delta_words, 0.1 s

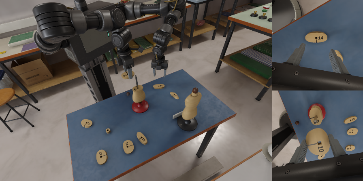R -99 494 629, 0 100 0, 42 0 -91, 54. L 98 687 828, 0 100 0, 96 0 -27, 62. Base. Camera 809, -8 71 70, 99 11 0

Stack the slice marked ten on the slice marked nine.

R right 4 down 5 away 3 tipaway 0 close 4 L left 1 near 1 B500500500
